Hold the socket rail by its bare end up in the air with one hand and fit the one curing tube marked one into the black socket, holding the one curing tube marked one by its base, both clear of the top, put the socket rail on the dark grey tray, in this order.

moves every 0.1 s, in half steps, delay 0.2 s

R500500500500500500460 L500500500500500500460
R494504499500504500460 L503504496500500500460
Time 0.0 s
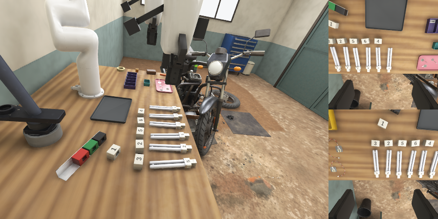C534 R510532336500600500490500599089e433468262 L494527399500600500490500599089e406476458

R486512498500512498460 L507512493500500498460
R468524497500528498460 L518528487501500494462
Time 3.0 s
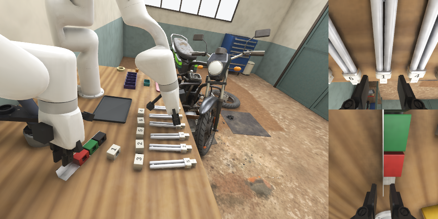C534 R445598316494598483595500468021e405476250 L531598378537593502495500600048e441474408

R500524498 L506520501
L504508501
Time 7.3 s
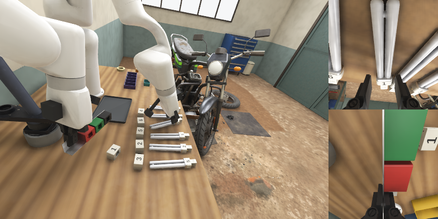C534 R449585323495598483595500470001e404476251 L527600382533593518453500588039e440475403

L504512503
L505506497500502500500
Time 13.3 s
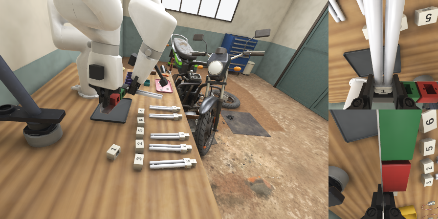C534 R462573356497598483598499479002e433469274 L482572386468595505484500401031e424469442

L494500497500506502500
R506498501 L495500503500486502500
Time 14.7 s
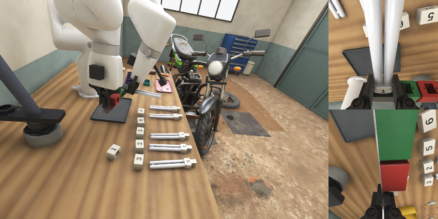C534 R462573356497598483598499479002e433469274 L481572386467594504485499401031e423469442

L494502501500494502500
L493502495500514502500
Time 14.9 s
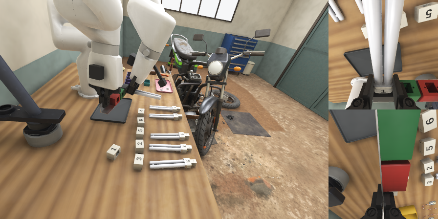C534 R462573356497599483598499479002e433469274 L481572385468594506481500402031e424469442

L492500497502506502500
L495500503500486502500
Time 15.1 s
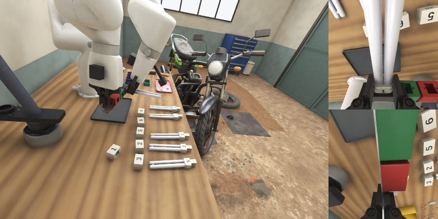C534 R462573356497598483598499478002e433469274 L481572386467594504485499401031e424470443

L494502501500494502500
L493502495500514500500
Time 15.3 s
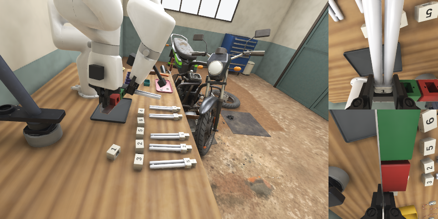C534 R462573356497598483598499479002e433469274 L480572386467594506481500402031e424469442

L492500497502506500500
L495500503500486502500
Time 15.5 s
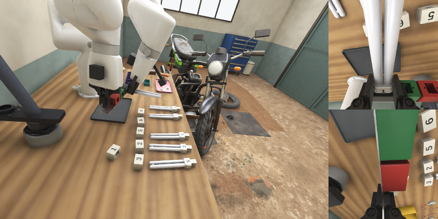C534 R462573356497598483598499478002e433469274 L480572386467594504485499401031e423470443

L494502501500494502500
L492502497500514502500
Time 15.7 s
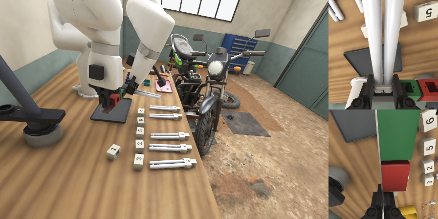C534 R462573356497598483598499479002e433469274 L480572385468595506481500402031e423470442

L492502497502506502500
L493500503502486502500
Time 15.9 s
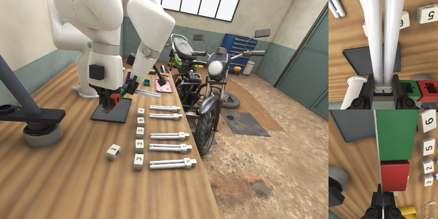C534 R462573356497598483598499478002e433469274 L480572386467594504485499401031e423470443

L494502501500496502500
L495500495500516502500
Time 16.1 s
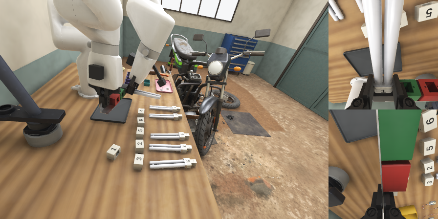C534 R462573356497598483598499479002e433469274 L480572386468594506481500402031e423469442

L495502495500512502500
L494502501502498502500
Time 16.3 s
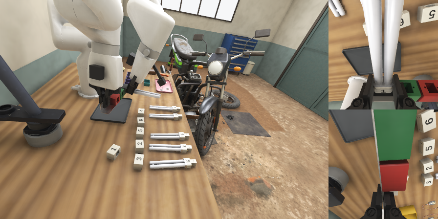C534 R462573356497598483598499479002e433469274 L480572386467594505485500401031e423470443

R508500499500500500500 L496502501500492502500
R504498501500494500500 L498500500500496500500
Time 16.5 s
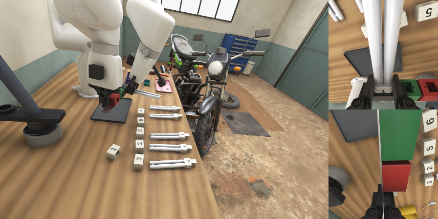C534 R462573356497598483598499479001e433469274 L480571385468594506480500402031e423469442

R500498500500492502500 L500500498
R498498502502494502500 L502500498
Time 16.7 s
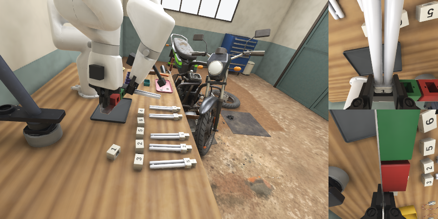C534 R462573356497598483598500480001e433469274 L480572386467594506482500402031e423469442

hold
L502500498500500498500
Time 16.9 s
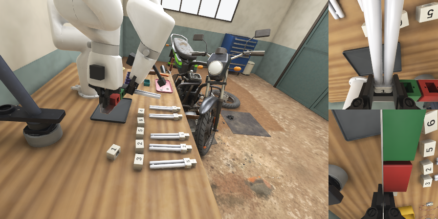C534 R462573356497598483599500483001e433469274 L480572386467594505483500401031e423469442

hold
hold
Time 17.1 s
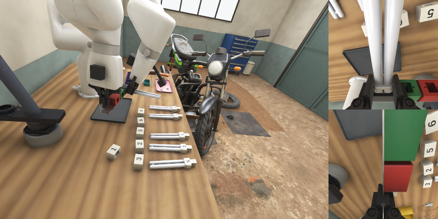C534 R462573356497598483599501484001e433469274 L480572386467594506483500401031e423469441

R500498502500500500500 Le503502509
R502498502500502498500 L500500500500500500515
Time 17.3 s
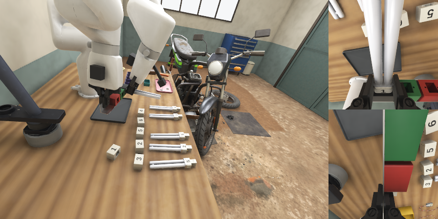C534 R462573356497598483599501483001e433469274 L480572386467594506483500401031e423469442

L498500500
hold
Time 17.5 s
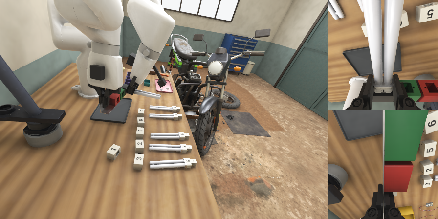C534 R462573356497598483599500483001e433469274 L480572386467594506483500402031e424469442

hold
hold
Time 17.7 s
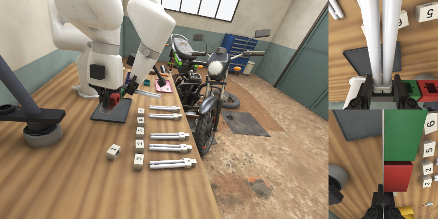C534 R462573356497598483598500483001e434469274 L480572385467594506482500402039e424470442

hold
hold
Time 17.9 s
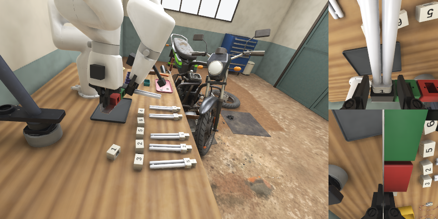C534 R462573356497598483598500483001e434469274 L480572386467594506483500402046e424470442

R500500500 L502494500
L502486500
L506470499
R497500504 L508458499
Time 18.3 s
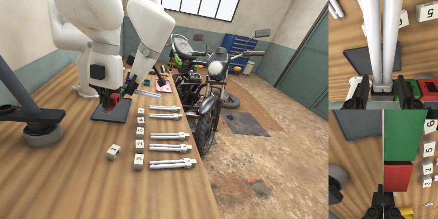C534 R462573356497598483598500483001e434469274 L480571386467594506483500402046e424470443

R489500517502498500500 L512448500
R479500533502494500500 L514450502
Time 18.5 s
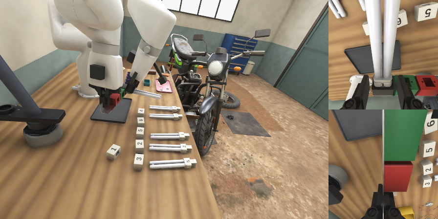C534 R462573356497598483598500483001e434469274 L481568385467594505483500401046e423470443

R466506553500490500500 L522458503
R457516568500488500500 L527468508
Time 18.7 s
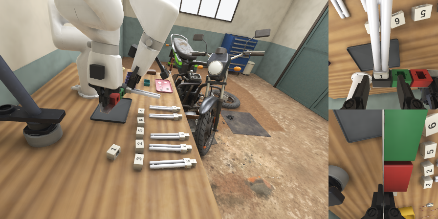C534 R461573358497598483599500483001e435469274 L482563386467594505483500401046e423470445

R454532578502484500500 L536478514
R456550578502482498500 L544482517
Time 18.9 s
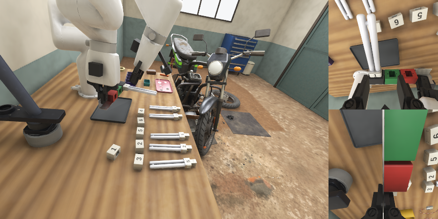C534 R457574364497598482599500487001e440469277 L484559386467594505483500402046e422470445

R465570568502484498500 L548484517
R476580553502486498500 L546486517
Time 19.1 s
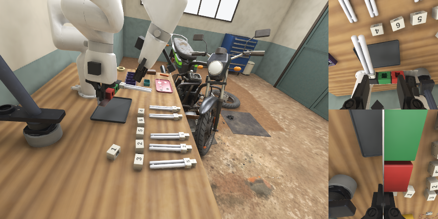C534 R453577371498598482600501492001e449472283 L488556387467594505483500401046e423470443

R486580536504488501500 L538488514
R491570521 L529492510
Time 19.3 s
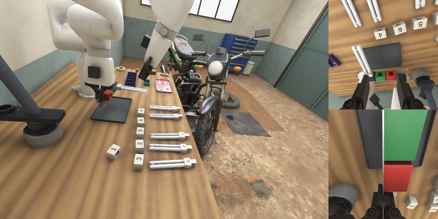C534 R450585378499598482600500498001e457477291 L493555389467594505483500402046e424469440

R497556510 L519494507
R499540504502498498500 L510498503
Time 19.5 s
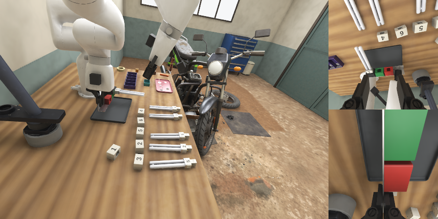C534 R448593381499598482600501502001e461481298 L496554391467594505483500402046e426469437

R500530500
R500522502
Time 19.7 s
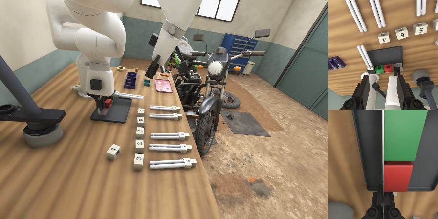C534 R448598382500598482600501502001e463484301 L498553391467594506483500402046e426469435

R500516500
R502510500
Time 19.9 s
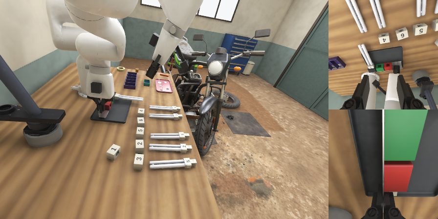C534 R448601382500598483600500503001e463485302 L498553391467594506483500401046e427469434

hold
hold
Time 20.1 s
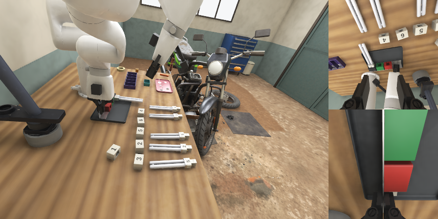C534 R448602382500598483600500503001e464486303 L498553391467594506483500401046e427469434

R500498500502500500500
hold
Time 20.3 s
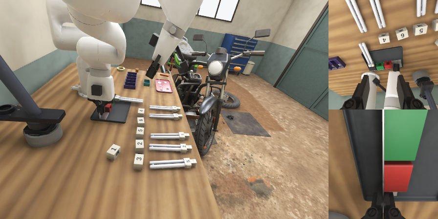C534 R448603382500598483600500503001e464486303 L498553391467594506483500402046e427469434

hold
R500500500
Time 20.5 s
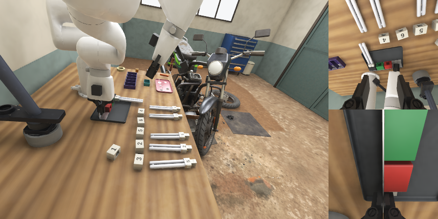C534 R448603382500599483600500503001e464486303 L498553391467594506483500402046e427469434

R500502500500500500510
R500502500500500500507
hold
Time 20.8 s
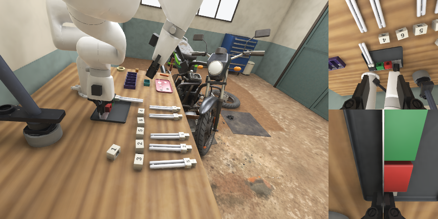C534 R448603382500599483600500503001e464486303 L498553391467594506483500402046e427469434

hold
hold
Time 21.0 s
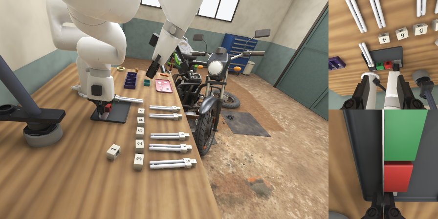C534 R448603382500599483600500503002e464486303 L498553391467594506483500402046e427469434

hold
R500498500
